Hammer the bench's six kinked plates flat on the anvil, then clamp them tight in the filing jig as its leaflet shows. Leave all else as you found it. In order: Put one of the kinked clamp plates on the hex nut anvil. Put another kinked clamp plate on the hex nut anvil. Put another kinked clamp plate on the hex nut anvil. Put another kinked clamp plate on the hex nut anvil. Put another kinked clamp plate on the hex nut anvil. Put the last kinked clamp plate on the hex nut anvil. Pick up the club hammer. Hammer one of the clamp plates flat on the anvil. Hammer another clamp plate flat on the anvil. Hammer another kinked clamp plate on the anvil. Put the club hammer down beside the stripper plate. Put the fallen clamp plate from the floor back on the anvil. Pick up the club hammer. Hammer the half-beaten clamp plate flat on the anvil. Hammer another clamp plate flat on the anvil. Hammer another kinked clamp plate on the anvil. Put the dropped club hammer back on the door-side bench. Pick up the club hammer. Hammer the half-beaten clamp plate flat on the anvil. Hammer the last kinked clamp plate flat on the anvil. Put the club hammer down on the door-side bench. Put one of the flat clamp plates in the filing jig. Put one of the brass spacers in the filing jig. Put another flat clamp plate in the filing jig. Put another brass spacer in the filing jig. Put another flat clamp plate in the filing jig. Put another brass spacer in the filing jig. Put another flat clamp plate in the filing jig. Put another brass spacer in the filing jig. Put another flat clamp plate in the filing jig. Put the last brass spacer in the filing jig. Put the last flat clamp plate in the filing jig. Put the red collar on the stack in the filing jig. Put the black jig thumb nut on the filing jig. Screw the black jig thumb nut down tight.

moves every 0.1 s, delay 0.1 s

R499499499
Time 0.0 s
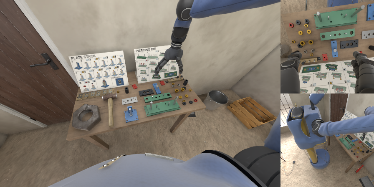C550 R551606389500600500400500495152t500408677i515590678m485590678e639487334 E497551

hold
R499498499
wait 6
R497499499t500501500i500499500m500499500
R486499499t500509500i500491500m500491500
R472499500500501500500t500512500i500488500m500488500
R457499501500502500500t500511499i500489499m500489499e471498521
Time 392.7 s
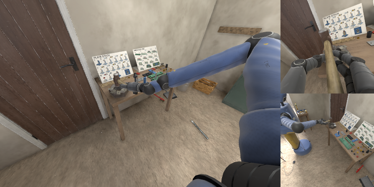C538 R466590407430529565571536560009t500486674i515524679m485513677e630518360 E486538

R511561486495500495500e503532507
R522604480490500489500e499541512
R506528493499500498500e504521503
R482414514512500512500e511489490
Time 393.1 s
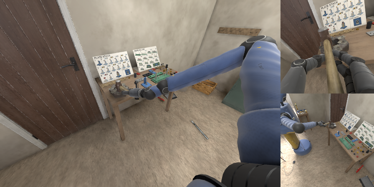C538 R470614403433540562574535558008t500486674i515524679m485510676e629527362 E486538

R480403515512500512500e509480489
R490460501507499506500e506501496
R511559486495500495500e505531506
R522604481490500490500e501542511
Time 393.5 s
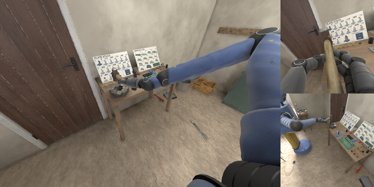C538 R467600406431534564573536559008t500487674i515525679m485511676e629521362 E486538

R507529493499500499500e504521503
R482413514512500512500e511488490
R479402514512500511500e510480489
R488448503e509498494
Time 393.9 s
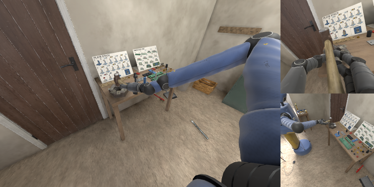C538 R466592407430530565571536560006t500488673i515526680m485509676e629519360 E486538

Re508512499
R499494502e507513500
Re505512501
R498493497504500503500e504512501
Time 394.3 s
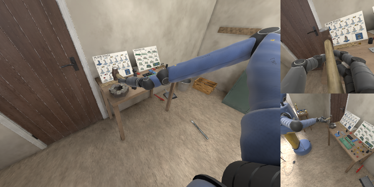C538 R466591408430530565571536560006t500488673i515526680m485509676e629518359 E486538

Re505513501
Re507515500
Re507514500
Re507514500
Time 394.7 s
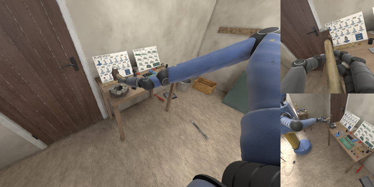C538 R466590408430529565571536560006t500488673i515526680m485509676e630518360 E486538

Re505513501
R497495497504499503500e506515501
R496498493504499505500e507524503
R498512487503499505500e509535504
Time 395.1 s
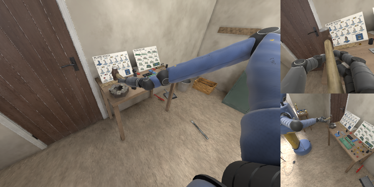C538 R465591406429527565570537561006t500488673i515526680m485509676e630520360 E486538

R511568478496499498500
R521607474491499491500m500488494
R506529492499500499500
R482416514512500512500e504479494
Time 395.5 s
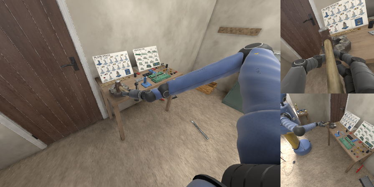C538 R469615400431536562572537558006t500488673i515526680m485508675e632535362 E486538

R479405516512500512500e500464494
R489459501507499505500e503492497
R512560485495500494500
R524604480490500490500
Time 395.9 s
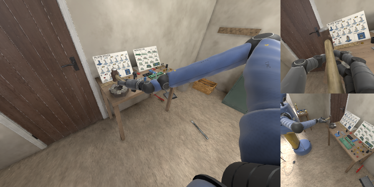C538 R467601404430531564571537560006t500489673i515526680m485508675e631527362 E486538

R507528494499500499500e504517502
R482414514512500512500e504478494
R477402515512500512500e503470494
R489459501507499505500e506499497
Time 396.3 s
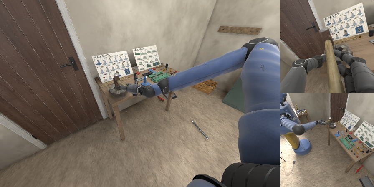C538 R465592405428526565569538561005t500489673i515527680m485508675e630524361 E486538

R512559486496500494500
R523604480490500490500
R507526494499500499500e504515501
R482413514512500512500e504475494
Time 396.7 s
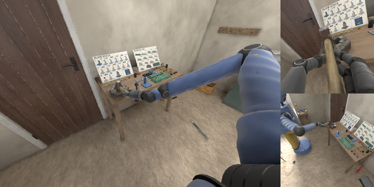C538 R469611401430534563572538559006t500490672i515528680m485509675e630533362 E486538

R477402515512500511500e503470493
R486446503509499507500e506496496
Re507513499
Re507513500
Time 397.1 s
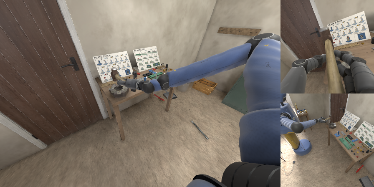C538 R465592405428525565569538562005t500490673i515528680m485507675e631523361 E486538

Re506512501
Re505512501
Re505512501
Re506513500
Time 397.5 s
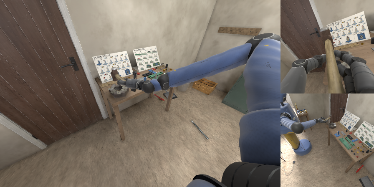C538 R465592405428525565569538562005t500490673i515528680m485508675e630523361 E486538

Re506514501
R498498499504500502500e506519502
R500509497504500501500e505524504
R512567485497500494500
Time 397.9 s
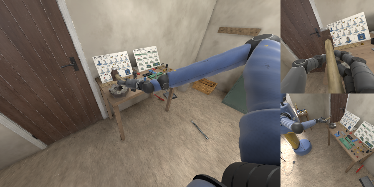C538 R465594405428525565569537562005t500490673i515528680m485507675e630525361 E486538

R521604477492500489500
R506531491499500498500
R482415515512499512500e505477494
R479405516512499512500e501465494
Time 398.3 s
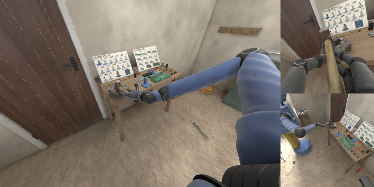C538 R466605403429530564571537561005t500490672i515528680m485507675e630531361 E486538

R489460501507499506500e503493497
R512559485496500495500
R524603480490501490500
R507527494499500499500
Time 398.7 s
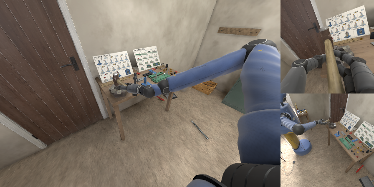C538 R470616401431537562572536559004t500490673i515528680m485506674e631534363 E486538

R481415515512500511500e503478495
R478404515512500511500e499464496
R488457501508499506500t500515493e502491498
R512559485496500495500
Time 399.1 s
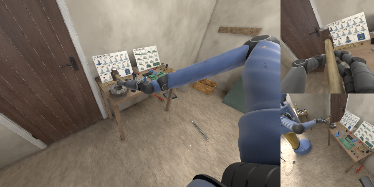C538 R465594405428525565569536563004t500490672i515528680m485505674e631525362 E486538

R524604479490500490500
R507527494499500498500
R481414515512500512500t500516492i500468489m500490496e504479495
R478403515512500512500e500466496
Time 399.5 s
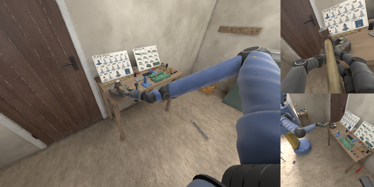C538 R467603403429530564571537560004t500491673i515529680m485505674e630530361 E486538

R486448502e503491498
Rt500517491i500469489m500492496e507511499
R500495502e506513500
R499493501504500503500e506511500
